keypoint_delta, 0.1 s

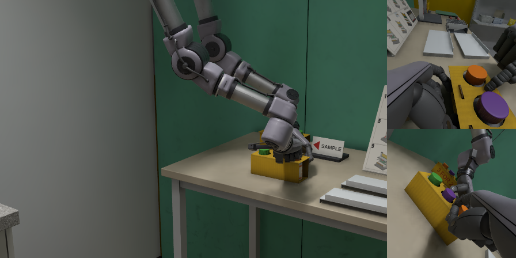R 275 622 1813, 19 95 26, 27 -30 92, 0, tips 33 78 94, 27 113 120, 5 40 64, -11 37 59, -27 36 54. L 312 648 1920, -40 74 -53, -86 -12 49, 23, tips 15 -20 109, 23 -73 110, 5 -44 74, -11 -40 66, -27 -38 59. Base. Camera 676, -1 26 97, 100 2 0

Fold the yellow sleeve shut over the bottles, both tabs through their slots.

R499502502498500498498500498t500500500i499495502m500500500r500500500l500500500 L499501501497499502505501498t501500500i500500500m500500500r500500500l500500500 B500500500
